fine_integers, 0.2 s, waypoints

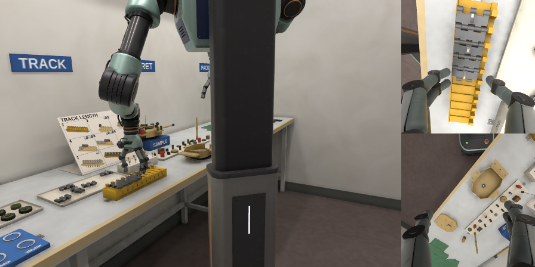R 608 -127 338, 0 0 -100, 0 100 0, 126, tips 0 -75 146, 12 74 147, -12 74 147. L 241 332 76, -5 1 -100, 63 77 -2, 65, tips 0 42 146, 12 -40 147, -12 -40 147. Base. Camera -902 309 441, 96 -22 -20, -23 -97 -3
60762,-12709,33778,-6,-31393,9,12610,0,-7489,14558,1151,7363,14674,-1152,7364,14674,24146,33151,7567,-10427,-29157,150,6510,0,4201,14581,1151,-4017,14677,-1151,-4022,14694,0,0,0

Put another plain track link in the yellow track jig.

60759,-12701,33785,-6,-31404,8,12610,0,-7487,14559,1151,7360,14675,-1152,7360,14675,24953,37455,8984,-7470,-30128,149,6435,0,4146,14581,1151,-4064,14672,-1152,-4007,14703,-3,-8,0
